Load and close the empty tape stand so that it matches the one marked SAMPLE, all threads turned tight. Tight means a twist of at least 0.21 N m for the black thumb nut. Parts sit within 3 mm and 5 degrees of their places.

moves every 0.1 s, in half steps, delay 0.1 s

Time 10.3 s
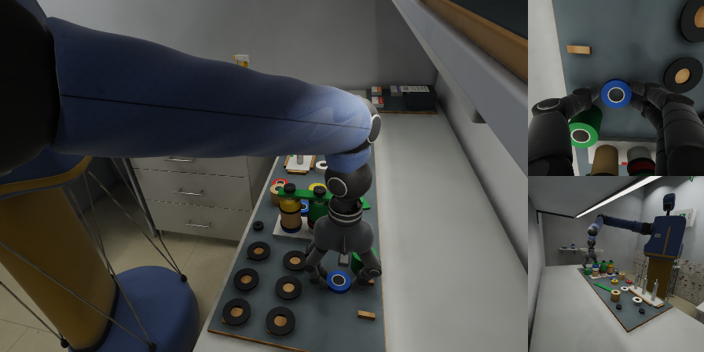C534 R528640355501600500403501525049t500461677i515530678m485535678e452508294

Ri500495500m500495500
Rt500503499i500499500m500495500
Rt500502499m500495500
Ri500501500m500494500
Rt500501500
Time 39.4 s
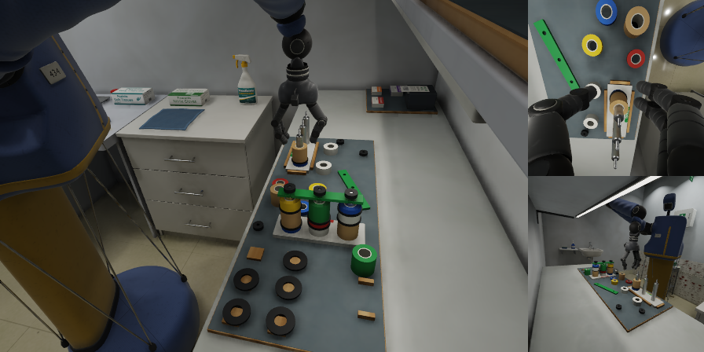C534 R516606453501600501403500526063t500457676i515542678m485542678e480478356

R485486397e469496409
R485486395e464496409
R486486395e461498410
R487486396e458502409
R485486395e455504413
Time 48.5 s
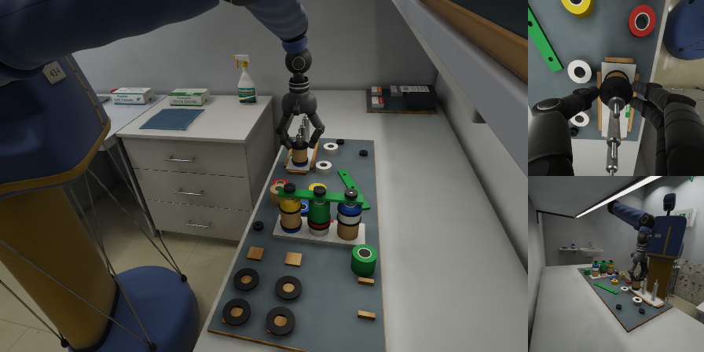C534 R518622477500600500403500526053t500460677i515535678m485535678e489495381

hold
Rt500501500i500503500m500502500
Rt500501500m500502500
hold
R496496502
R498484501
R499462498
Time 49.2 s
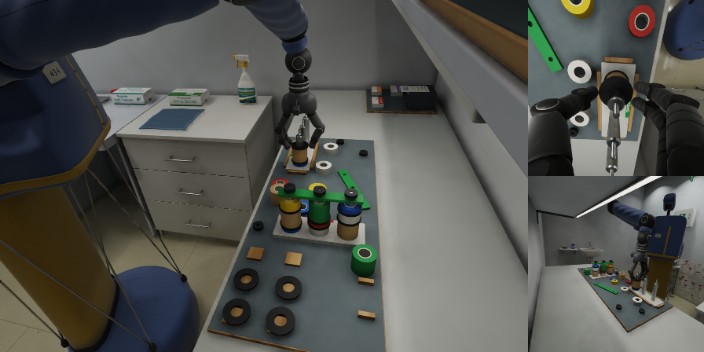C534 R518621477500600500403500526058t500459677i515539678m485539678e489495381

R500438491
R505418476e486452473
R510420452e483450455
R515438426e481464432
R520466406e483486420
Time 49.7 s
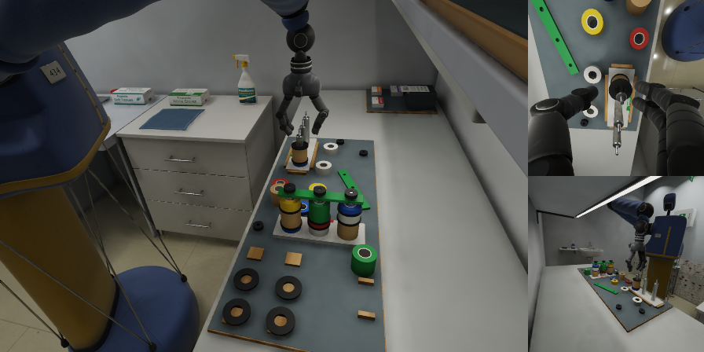C534 R520604469501600500403501526058t500459677i515539678m485539678e486485374

R521492399e484500420
R522518401e487514425
R522540410e491526434
R515560426e497542449
R510576443e503548466
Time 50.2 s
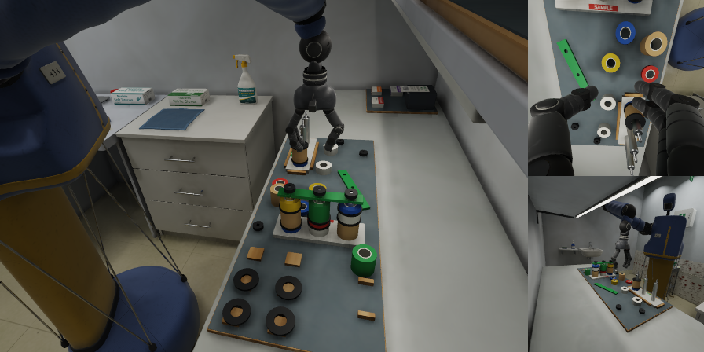C534 R526608443500600500403500526058t500459677i515539678m485539678e481485353

R505584463e507552482
R501580482500500500500e510552493
R500566496e511544504
R498548501
R496530502
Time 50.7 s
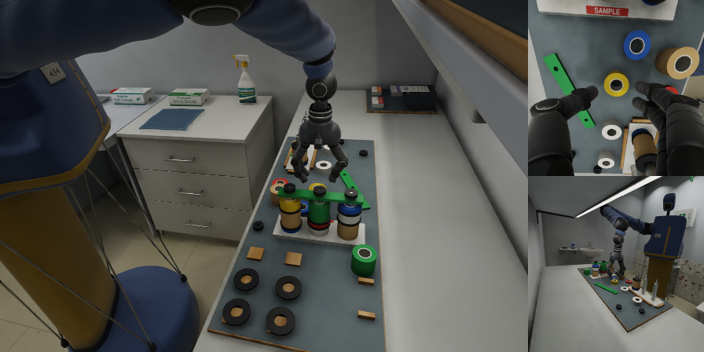C534 R528630436500600500403500526058t500459677i515539678m485539678e483498349

hold
hold
hold
hold
R499518503
R501536502
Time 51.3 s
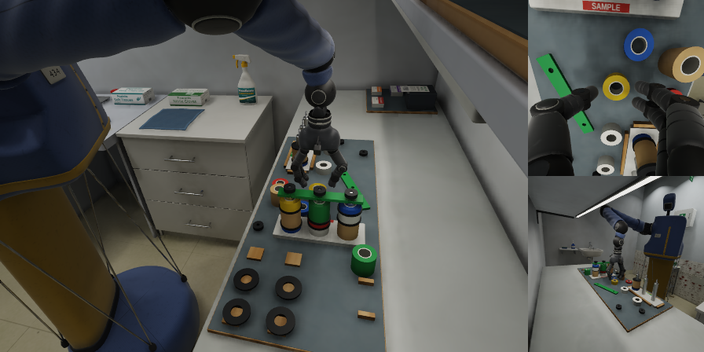C534 R528631436500600500403500526058t500459677i515539678m485539678e483499349

R500536500
R500524500
R496512502
hold
hold
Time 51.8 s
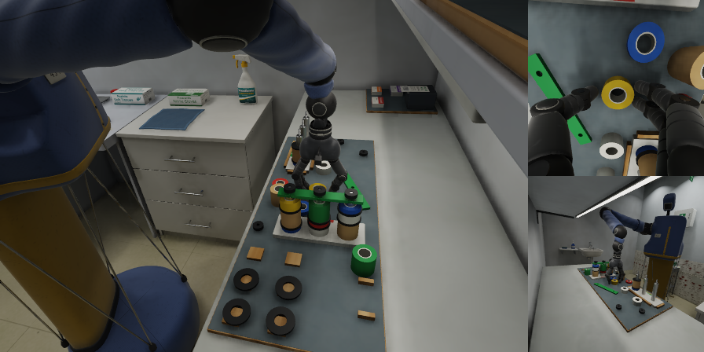C534 R528640436500600500403500526058t500459677i515539678m485539678e484504350

hold
Rt500505500i500496500m500496500
Rt500506500i500495500m500495500
Rt500506500i500495500
Rt500506499i500495500m500495500
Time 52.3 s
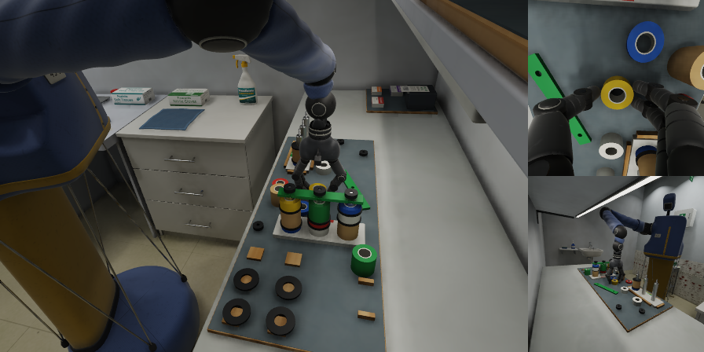C534 R528639436500600500403500526050t500463677i515536678m485536678e484504350

Rt500506499i500495500m500495500
Rt500502500i500495500
Rt500502500i500499500m500499500
Rt500507498i500496499m500497499
Rt500512497i500493498m500494498
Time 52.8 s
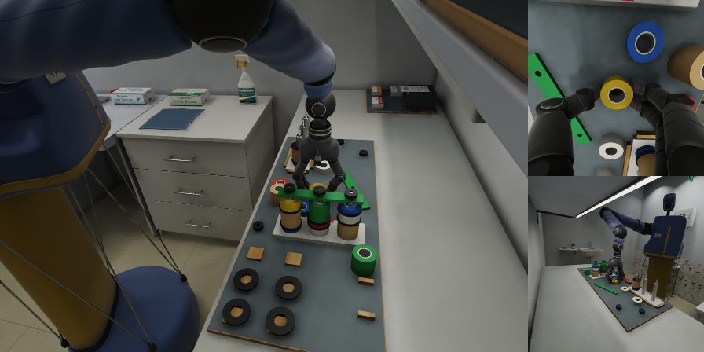C534 R528639436500600500403500526044t500466677i515533678m485532678e484504350

Rt500513496i500491497m500492498
R498494501i500490498m500491498
R496474502i500490498
R498450505
R496424515e494454507
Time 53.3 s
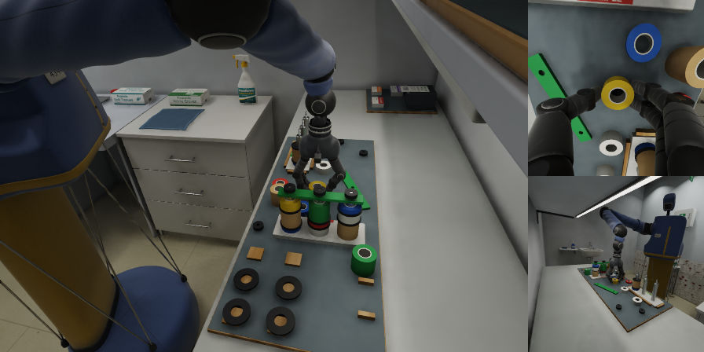C534 R528635436500600500403500526042t500468676i515533678m485532678e484502349

R494404527
R489398544
R484404559
R480416574
R478428588e507464565
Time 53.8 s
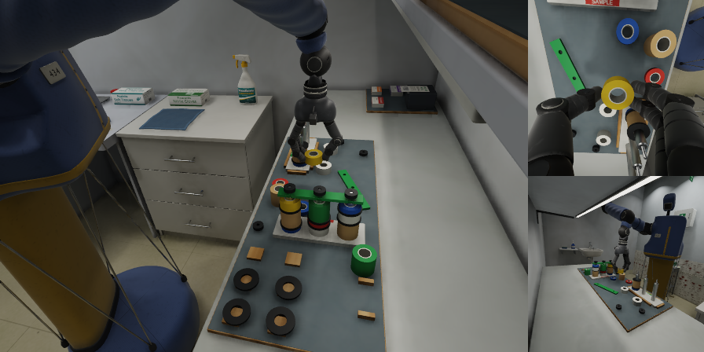C534 R525610449501600500403500526042t500468676i515533678m485532678e483488356

R476440594e509468575
R475448598e510478577
R476460589e507484571
R479476577
R486496557
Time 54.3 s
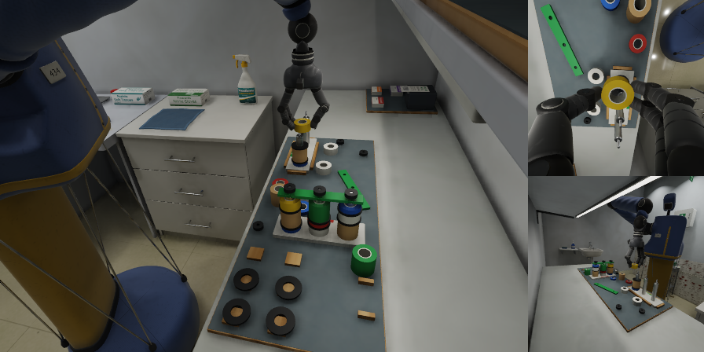C534 R519599472500600500403500526042t500468676i515533678m485532678e484481375

R490514537
R494514516
R496502506
R496496502
hold
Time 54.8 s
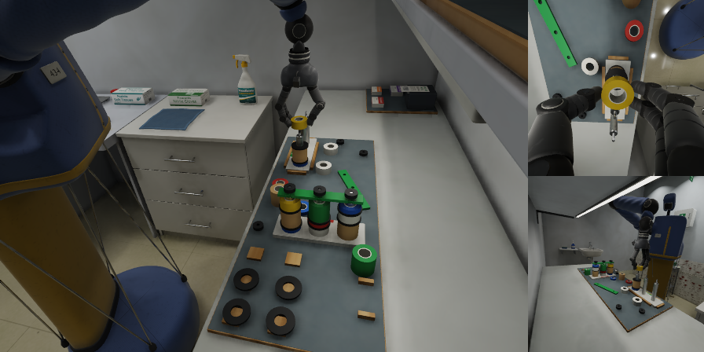C534 R518601477500600500403500526042t500468676i515533678m485532678e485482379

R497502503
R499520503
R499538503
R499544503
R499540503
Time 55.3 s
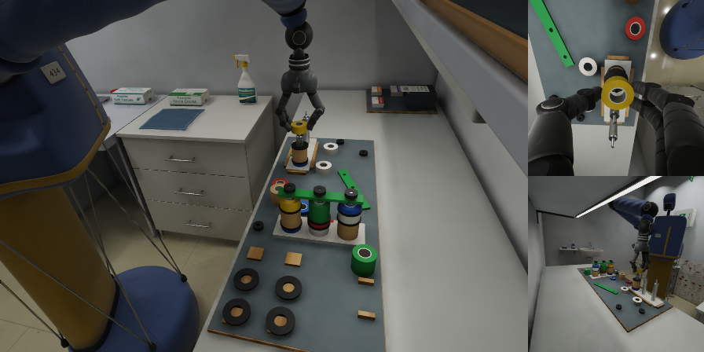C534 R519608477500600500403500526042t500468676i515533678m485532678e487487380

R498538501
R496538500
R496532502e505520507
R498522501
R498510501
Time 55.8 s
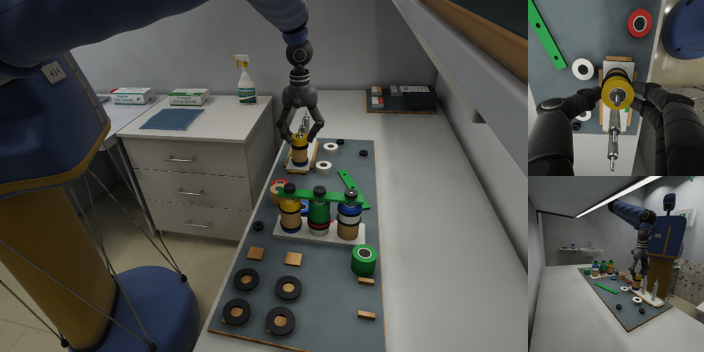C534 R519617477500600500403500526042t500468676i515533678m485532678e488492382

hold
R496498502
hold
Rt500508498i500492498m500493499
Rt500503500i500497500m500498500
Rt500499500i500501500m500501500
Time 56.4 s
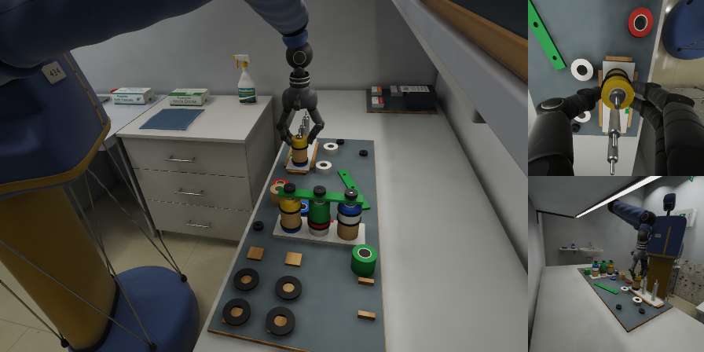C534 R519618477500600500403500526042t500468676i515533678m485532678e488493381

Rt500498500i500502500m500502500
Rt500497500i500504500m500504500
Rt500496500i500505500m500505500
Rt500494500i500505500m500505500
hold
hold
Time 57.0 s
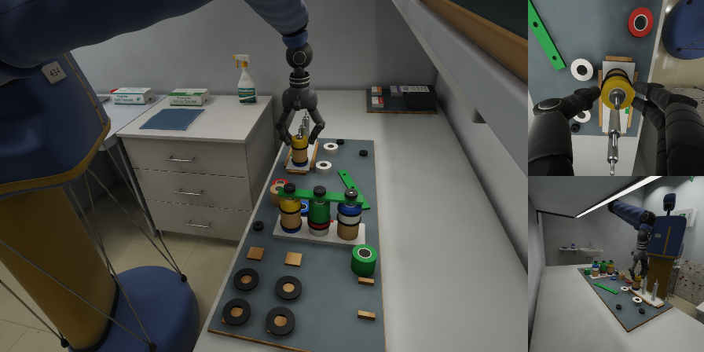C534 R519618477500600500403500526055t500461677i515539678m485538678e488493381

hold
hold
R499496503
R499492503
R498474501
R498452501
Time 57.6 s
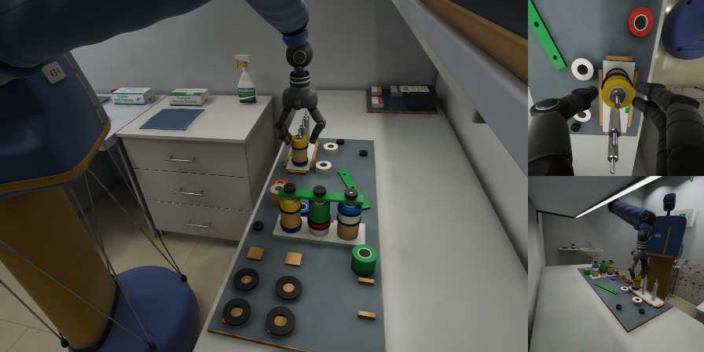C534 R519617477500600500403500526057t500459677i515540678m485539678e488492381

R502428505500508500500
R509416511499522498500
R523426523500552500500e490456526
R538446531498578501500e492464547
R548474540498592501500e495476563
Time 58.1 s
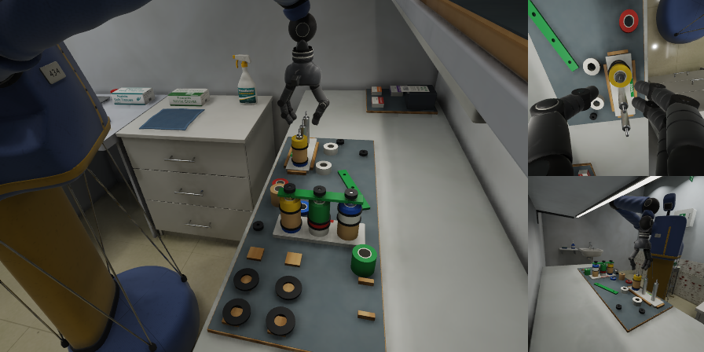C534 R523599480500600501414500551057t500459677i515540678m485539678e486483382

R554502544499594498500e503506566
R557518545499596498500e511540561
R553534540499590498500e516562556
R553550540499562498500e507544567
R552562543501532497500e503538577
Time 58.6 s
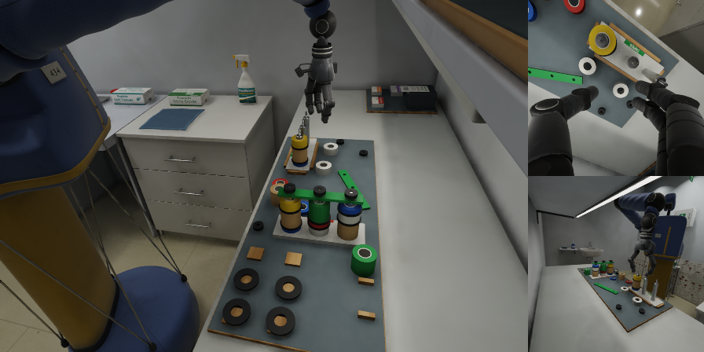C534 R540605492499600500484500599057t500459677i515540678m485539678e487488402

R543574538
R533584529
R521582517e509576535
R510572509e508568523
R502556504
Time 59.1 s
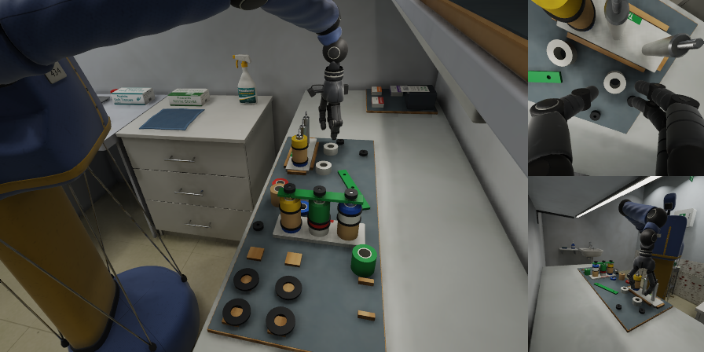C534 R548624499499600500490500599057t500459677i515540678m485539678e488500414

R499540503
R496520502
R496506502499500498500
hold
hold
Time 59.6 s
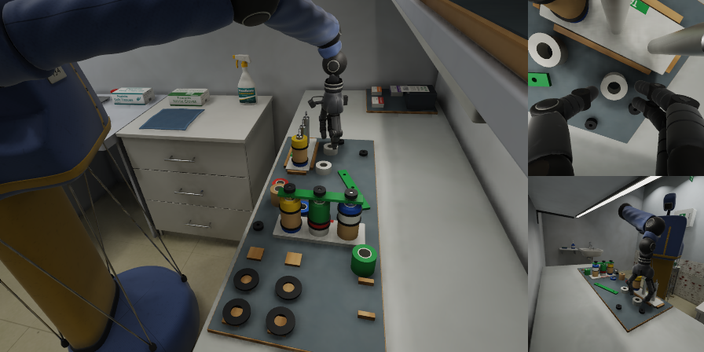C534 R548632499500600500489500599057t500459677i515540678m485539678e489507415

R498502496
R499508492
R499518494
R499526498
R496530502
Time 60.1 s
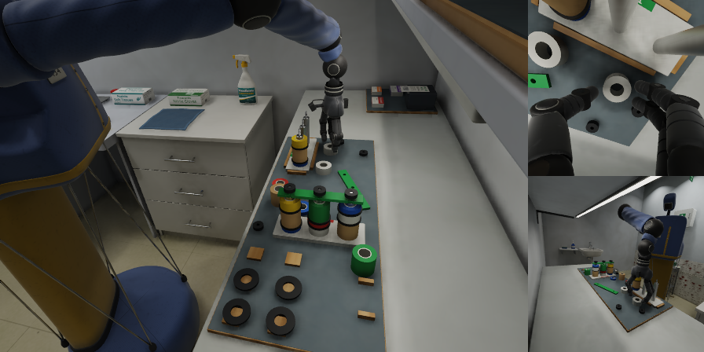C534 R549636497500600500489500599057t500459677i515540678m485539678e490510414

R496524502
R498512501
hold
hold
hold
Rt500504500i500496500m500496500
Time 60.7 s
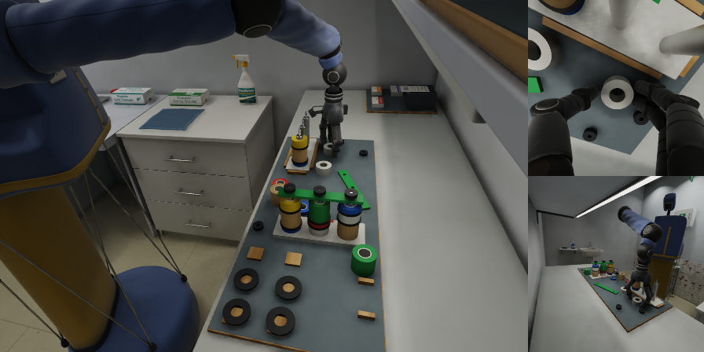C534 R549639497500600500489500599057t500459677i515540678m485539678e490512415

Rt500505500i500495500m500495500
Rt500505500i500495500m500495500
Rt500505500i500495500m500495500
Rt500505500i500495500m500495500
Rt500505500i500495500m500495500
Rt500501500i500499500m500499500
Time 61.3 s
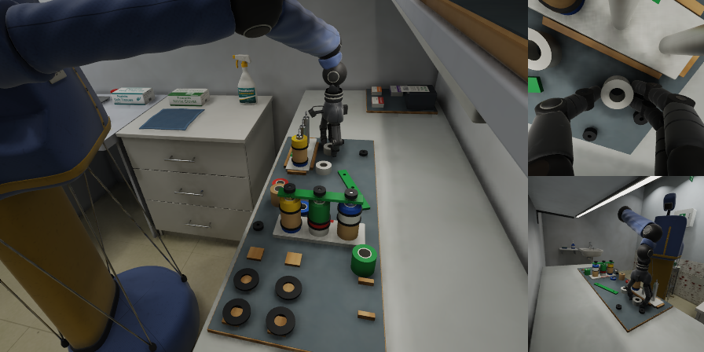C534 R549639497500600500489500599044t500466677i515533678m485532678e490512415

Rt500505498i500496499m500497499
Rt500510497i500493498m500494498
Rt500513496i500490497m500491497
R496494502
R496478502m500491498
R498456501
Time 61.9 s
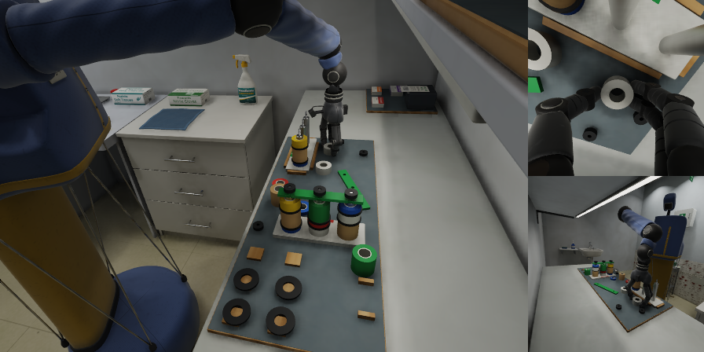C534 R549639497500600500489500599042t500467676i515532678m485531677e490511414

R496430500
R491414500500496500500e495448498
R485404500500474500500e491432500
R476404500501446502500e488424497
R463410496499426503500
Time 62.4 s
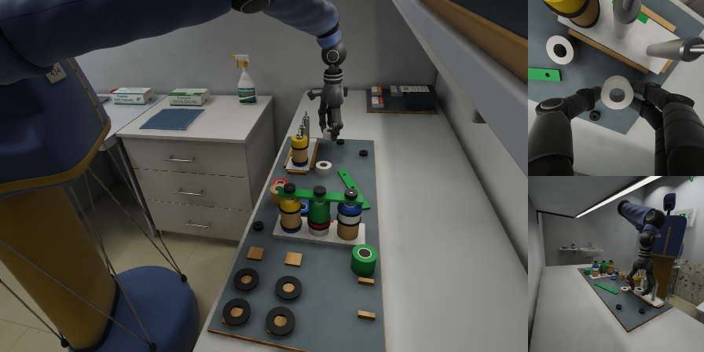C534 R547619497501600501476500597042t500467676i515532678m485531678e488494410

R454416494498412501500
R438428494500408500500
R430440494499410503500e478426484
R429458492499418503500e477434488
R436474493499432503500
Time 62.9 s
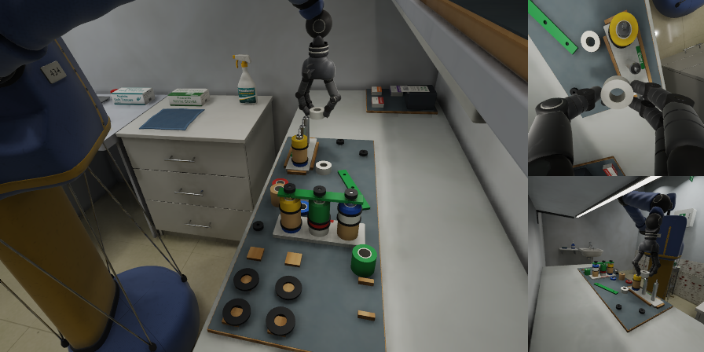C534 R532600495501600500413501550042t500467676i515532678m485531678e482472405

R455498496500458500500
R471514499500484500500
R487514499
R494504501499500503500
hold
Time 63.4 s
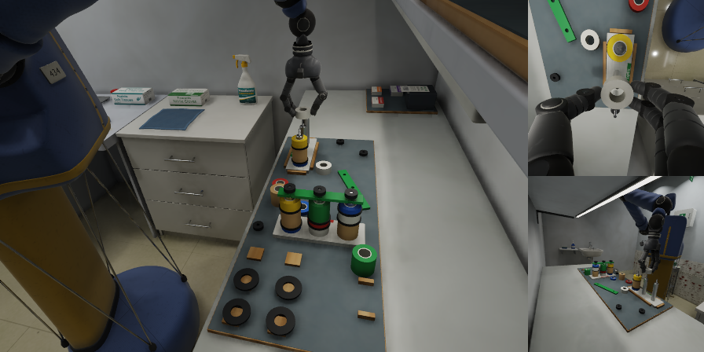C534 R523601494501600500403501526042t500467676i515532678m485531678e481470403

hold
hold
hold
R500522504
R498544505
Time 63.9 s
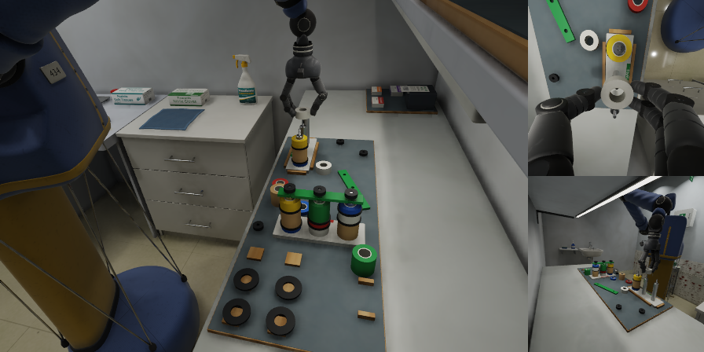C534 R523601494500600500403500526042t500467676i515532678m485531678e481471404

R498550505
R499544503
R498552501e512536508
R496568500e514546511
R498574501e515554513
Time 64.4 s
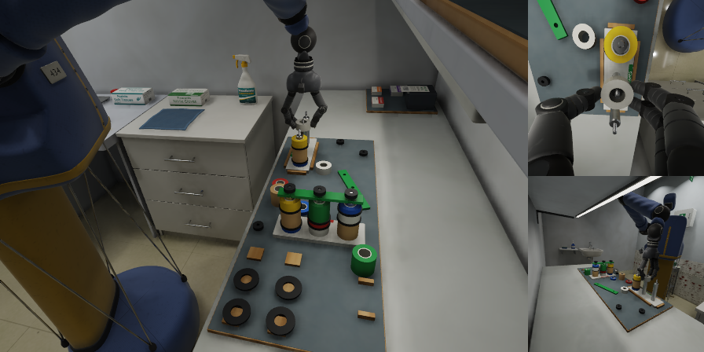C534 R523616495500600500403500526042t500467676i515532678m485531678e485480406

R498574501e515556509
R498562501e512548508
R496552500e508538509
R496536502e506530508
R497524503
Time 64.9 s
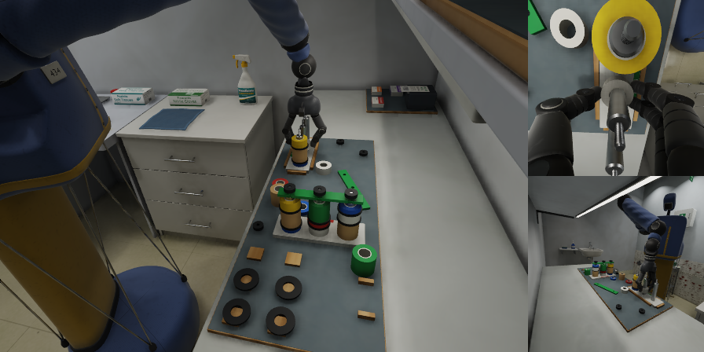C534 R523632495499600500403500526042t500467676i515532678m485531678e487490408

R499512503
hold
hold
hold
Rt500506499i500495499m500496499
Rt500499500i500499500m500499500
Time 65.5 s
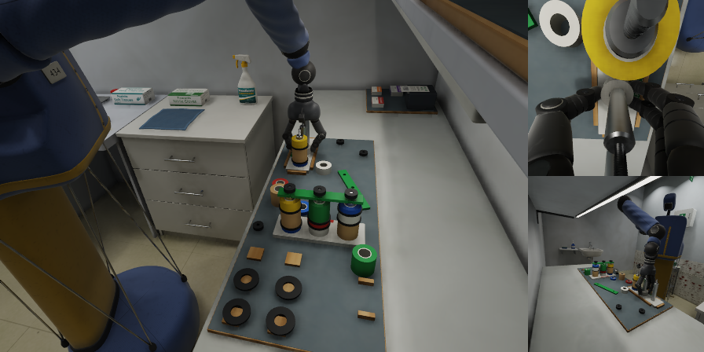C534 R523636495500600500403500526042t500467676i515532678m485531678e488492409

Rt500498500i500501500m500502500
Rt500498500i500503500m500503500
Rt500497500i500504500m500504500
Rt500493500i500508500m500508500
Rt500492500i500508500m500508500
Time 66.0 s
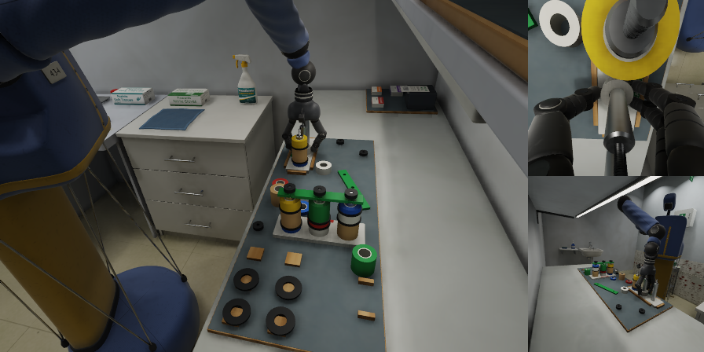C534 R523636495500600500403500526050t500463676i515536678m485535678e488492409

hold
hold
Ri500501500
hold
R496496502
R496482502
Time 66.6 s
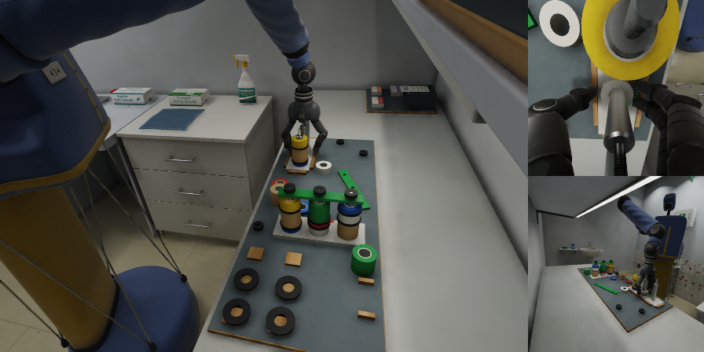C534 R523636495500600500403500526063t500456676i515542678m485542678e488492409

R498460501
R498434495
R493410484
R486404463m500501500e486436454
R479412442500500500500e484436435
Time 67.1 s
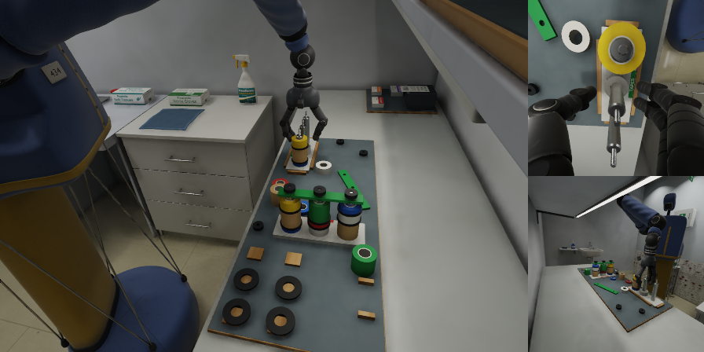C534 R522618491500600500403500526063t500456676i515543678m485542678e485480401

R473430423e484448420
R469450409e485462406
R465466400e484472404
R463478396e483480402
R463486396e482486403
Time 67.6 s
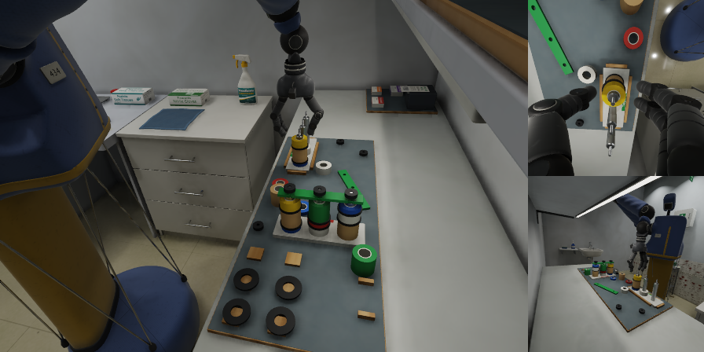C534 R513606466501600501403501525064t500456676i515542678m485542678e480468375

R462490394e479488402
R462490394e474490402
R462488394e470492402
R462488394e466494402
R462490394e464498402
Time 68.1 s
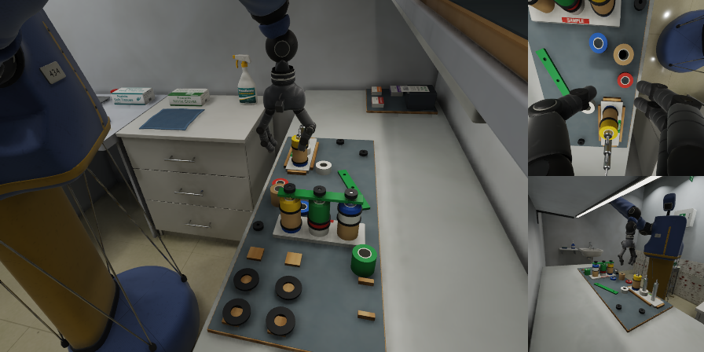C534 R504604437501600501403501525064t500456676i515542678m485542678e471464348

R463488396e459500402
R463488396e453502403
R463488396e448504402
R462490394e444506402
R460488395e438510403
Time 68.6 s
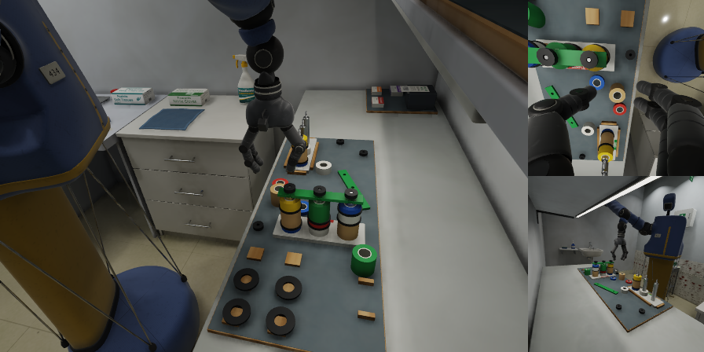C534 R495602411501600501403501525064t500456676i515542678m485542678e460464325

R460488395e433514403
R463488396e430518404
R463490396e426524406
R463498396e422534407
R463508396e425546413
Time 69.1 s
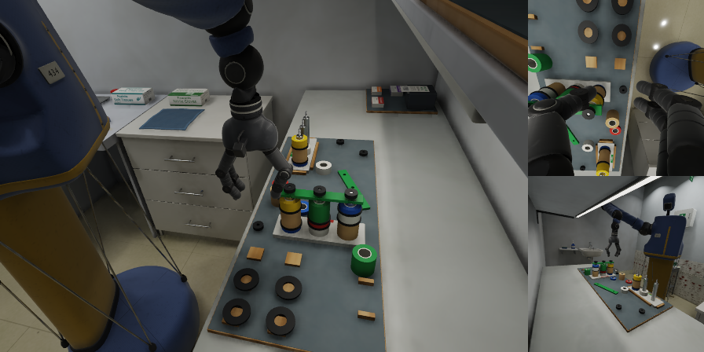C534 R484600380501600501403501525064t500456676i515542678m485542678e436470293

R465530404e434574415
R470554417e446610417
R476578436e467612440
R485596461
R493596484
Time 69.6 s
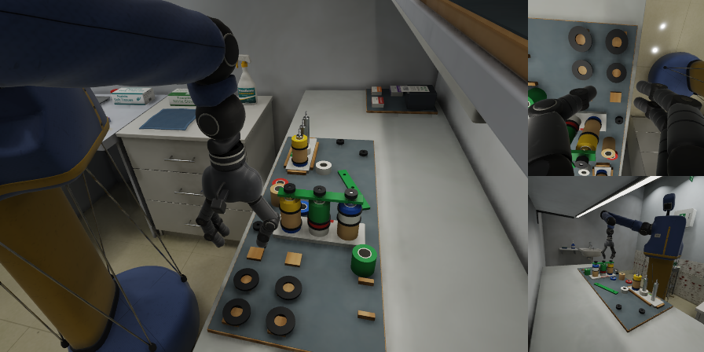C534 R478617360500600501403500525064t500456676i515542678m485542678e424492275

R497586497498500501500
R498568501
R496552502e511540500
R496532502e502538495
hold
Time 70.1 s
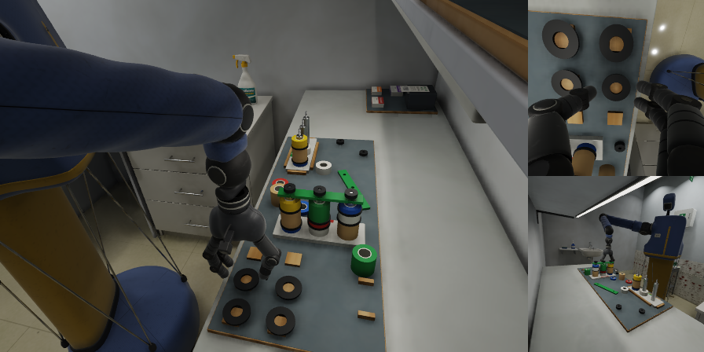C534 R477635359500600500403500526064t500456676i515542678m485542678e429501277

R498500501
hold
hold
R501500506
R501506508e504518500
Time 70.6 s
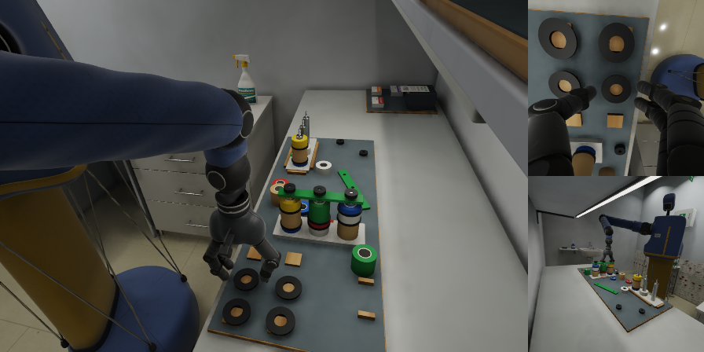C534 R478635360500600500403500526064t500456676i515542678m485542678e429502277

R501514506e504528498
R499520503e501530497
R498518501e498528496
R496514502e495526493
R496508502
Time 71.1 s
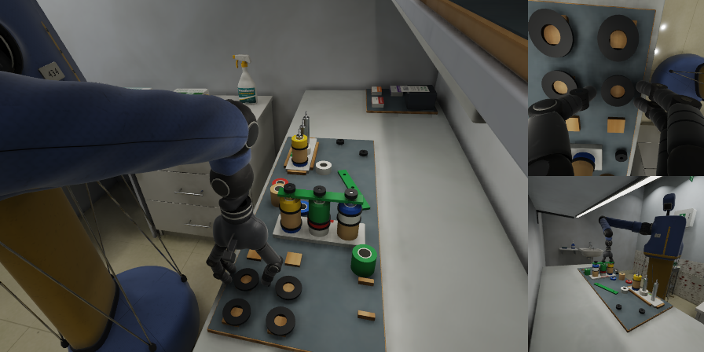C534 R478640360500600500403500526064t500456676i515542678m485542678e430507276

hold
hold
Rt500505500i500495500m500495500
hold
hold
Rt500505500i500495500m500496500
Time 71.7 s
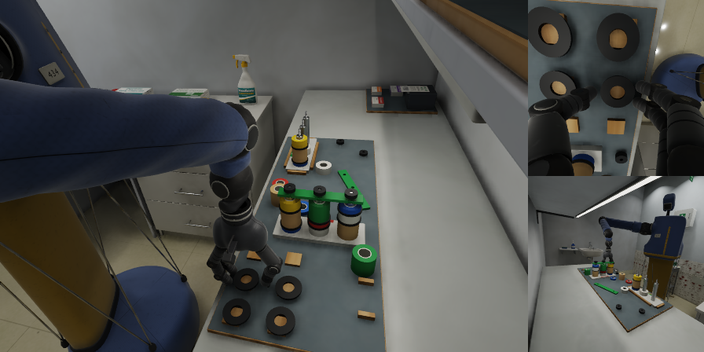C534 R478641360500600500403500526058t500459677i515540678m485539678e430509276

Rt500505500i500495500m500496500
Rt500505500i500495500m500496500
Rt500505500i500495500m500496500
Rt500501500i500495500m500501500
Ri500499500m500500501
